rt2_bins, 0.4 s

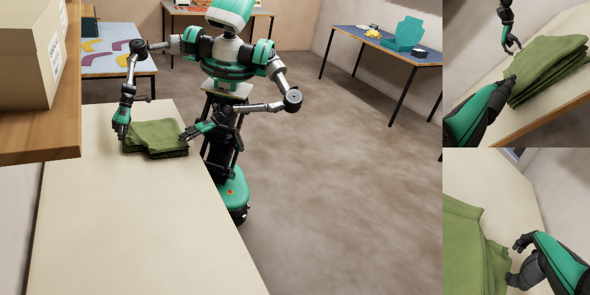R 600 -307 887, 4 -9 -99, 95 31 1, 50, tips 15 14 124, 24 79 126, 7 79 126, -10 40 66, -21 39 60. L 437 9 853, 16 -15 -98, -66 72 -22, 25, tips 55 -104 74, 26 -140 101, 5 -148 108, -18 -144 97, -40 -122 85. Base. Camera 1709 512 1748, -80 -23 -56, -34 94 9

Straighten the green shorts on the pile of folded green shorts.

0 128 127 137 128 128 126 117 128 127 128 128 128 128 127 129 128 128 128 128 128 128 128 109 114 135 126 127 120 180 128 128 128 128 128 128 128 126 126 128 128 128 128 128 128 128 128 128
